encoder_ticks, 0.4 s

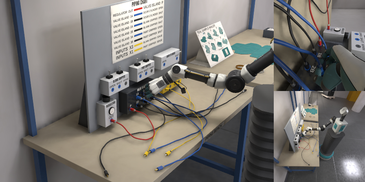R joints 39 2 62 30 -50 -100, 712 -209 95, 72 -28 -64, 31 95 -6, 3, tips 19 34 106, 19 58 108, 7 45 63, -10 43 56, -22 42 51. Torso joints 414. Base. Camera 169 1623 963, 29 -87 -40, -95 -31 -1
2488,2073,2750,2391,1484,906,3,19,34,106,19,58,108,7,45,63,-10,43,56,-22,42,51,414,0,0,2048

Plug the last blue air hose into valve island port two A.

2494,2078,2745,2407,1475,893,0,18,46,99,20,46,101,7,44,64,-10,43,57,-22,41,52,414,0,0,2048
